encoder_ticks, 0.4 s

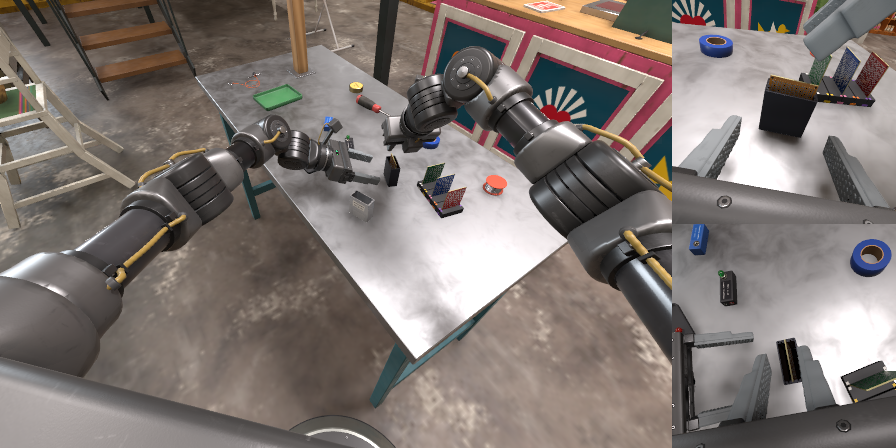R joints 79 0 -60 49 -66 -39 -82, 756 -6 121, 54 19 -82, 34 -94 0, 27. L joints 66 12 -58 33 -50 27 -151, 746 51 45, 31 -87 -37, -94 -34 0, 79. Torso joints 732. Camera 126 16 563, 62 13 -77, 20 -98 0
2950,2053,1360,2610,1294,1604,1115,27,2800,2186,1388,2420,1481,2350,325,79,732

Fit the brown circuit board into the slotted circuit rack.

2923,2053,1339,2602,1340,1609,1089,18,2842,2104,1221,2284,1596,2485,411,70,734
